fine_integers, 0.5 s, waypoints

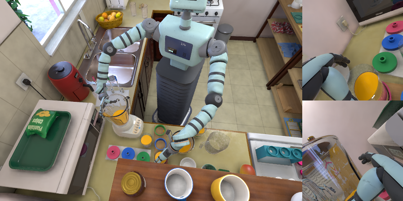R 588 -192 1142, -3 100 4, 99 2 14, 81, tips 13 -31 89, 18 110 90, 3 110 91. L 669 214 1050, -4 -16 -99, -98 22 0, 81, tips 12 19 98, 18 -99 99, 4 -98 100. Base. Camera 857 306 2026, -43 -30 -85, -51 86 -5
58783,-19197,114185,-10890,-12951,-13115,8060,1272,-3104,8922,1817,10996,8966,334,11032,9076,66861,21390,105018,18825,-23482,1554,8060,1245,1945,9831,1764,-9867,9885,370,-9845,10001,0,0,0

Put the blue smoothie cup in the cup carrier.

58822,-19211,114146,-10887,-12946,-13117,8060,1271,-3052,8925,1826,11000,8960,321,11101,9145,65483,15903,108018,17050,-24498,1525,8060,1251,1946,9831,1774,-9875,9904,286,-9869,9984,-24,-16,12
